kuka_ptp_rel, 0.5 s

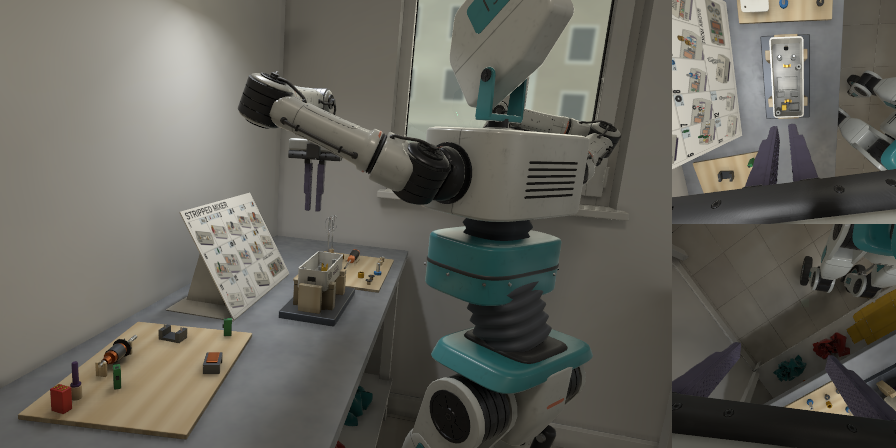R joints 147 73 -122 125 -64 101 -130, 319 -320 309, 0 0 -100, 0 100 0, 128. L joints 121 46 -105 104 -68 93 13, 434 216 293, 0 0 -100, -68 -73 0, 15. Torso joints 375. Base. Camera -560 860 486, 79 -57 -20, -58 -82 6

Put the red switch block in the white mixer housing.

L: PTP_REL {A1 5.66, A2 8.65, A3 -1.57, A4 6.13, A5 1.77, A6 3.96, A7 28.51}
